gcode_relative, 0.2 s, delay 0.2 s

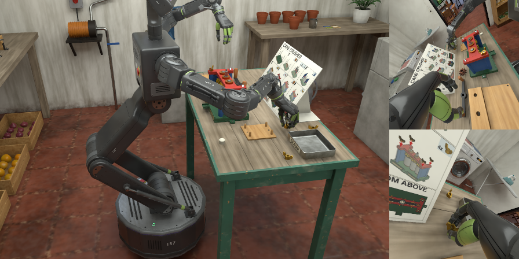R 536 -332 837, -3 -1 -100, 85 -53 -2, 12, tips 15 33 124, 23 59 125, 6 60 126, -9 40 59, -21 40 53. L 437 263 1060, -1 0 -100, -28 96 0, 45, tips 15 -17 124, 24 -77 125, 6 -77 125, -10 -40 66, -21 -39 59. Base. Camera -245 -1541 1615, 24 83 -50, 96 -28 0

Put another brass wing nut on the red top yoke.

T1 G91 G1 X0.0 Y0.7 Z2.8 A0.0 B0.0 C0.0 S0.0
T1 M100 (ring) -0.9 0.7 -0.4
T1 M100 (little) -0.4 1.2 -1.6
T2 G91 G1 X0.0 Y0.0 Z0.0 A0.0 B0.0 C0.0 S45.6
